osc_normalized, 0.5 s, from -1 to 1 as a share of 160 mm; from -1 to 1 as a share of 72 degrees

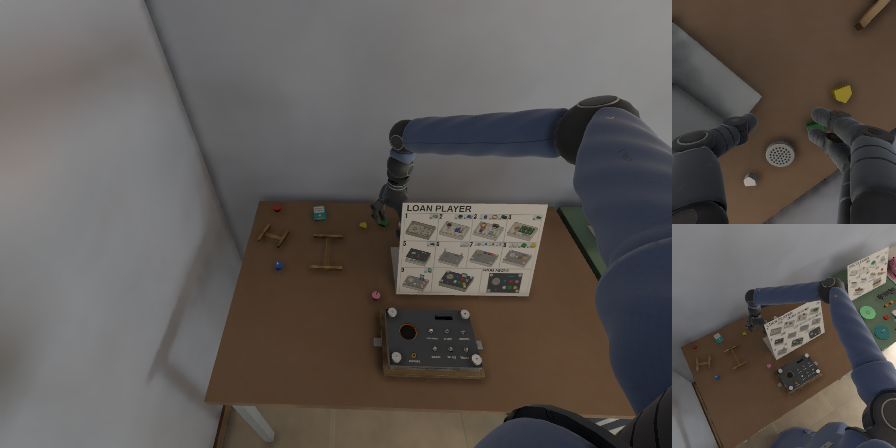R 844 -384 69, -1 0 -100, 92 40 -1, 70, tips 0 -47 177, 15 45 178, -15 45 178. Base. Camera 136 -26 924, 66 -15 -74, -23 -97 0

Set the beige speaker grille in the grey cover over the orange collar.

[0.185, -0.469, -0.017, 0.000, 0.000, 0.000, 0.08, 0.000, 0.000, 0.000, 0.000, 0.000, 0.000, 0.000, 0.000, 0.000, 0.000, 0.000, 0.001]
